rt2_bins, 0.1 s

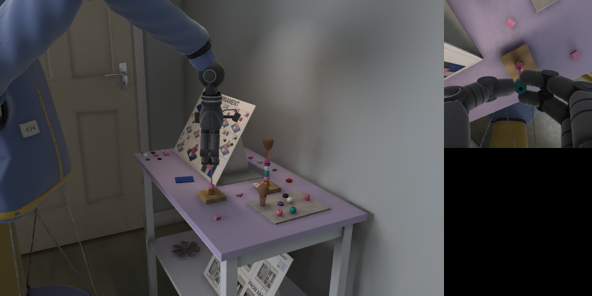R 696 -9 121, 0 0 -100, 2 -100 0, 3, tips 0 -14 158, 15 12 160, -15 11 160. Base. Camera 821 -1088 508, -8 95 -30, 100 9 0

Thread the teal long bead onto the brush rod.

0 128 128 124 128 128 128 255 128 128 128 128 128 128 128 128 128 128 128 128
